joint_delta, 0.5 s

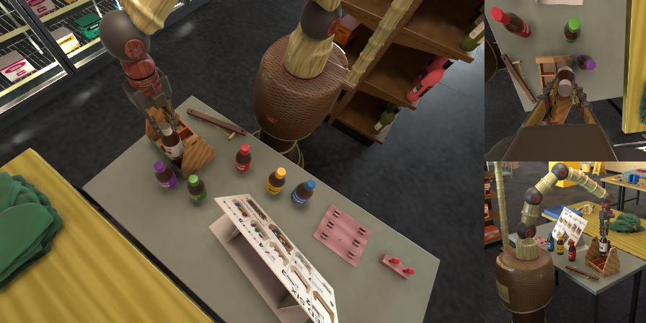R joints 16 16 25 85 0 54 -98, 609 -164 266, -1 0 -100, 99 -14 -1, 29. Torso joints 268. Base. Camera 795 222 812, -39 -22 -89, -60 79 6

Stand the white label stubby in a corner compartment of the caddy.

R493495509513504485508472 B500500500
